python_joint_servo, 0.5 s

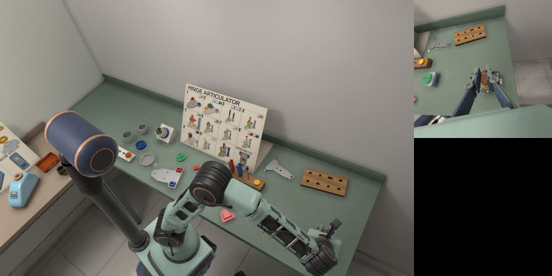R joints 52 28 -17 103 58 65 -122, 408 -367 136, 62 25 -74, 37 -93 -1, 13. Torso joints 285. Base. Camera -72 -551 1191, 36 58 -73, 72 -67 -18
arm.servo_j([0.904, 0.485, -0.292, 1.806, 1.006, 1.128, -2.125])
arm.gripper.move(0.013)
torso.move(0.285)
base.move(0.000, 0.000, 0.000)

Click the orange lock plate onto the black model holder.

arm.servo_j([0.907, 0.495, -0.289, 1.812, 1.015, 1.117, -2.142])
arm.gripper.move(0.000)
